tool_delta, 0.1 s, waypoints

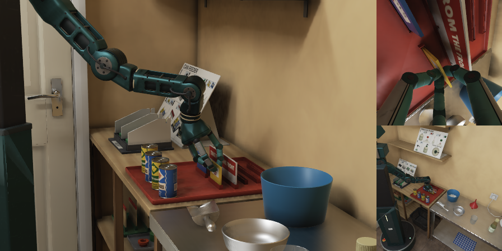R 78 525 1797, 48 86 -17, 67 -48 -56, 2, tips 0 -5 151, 13 7 153, -7 4 152. Base. Camera 587, 0 22 98, 100 -1 0

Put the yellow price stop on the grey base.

R505510466500501500498t500510494i481489489m516490489 B501500501
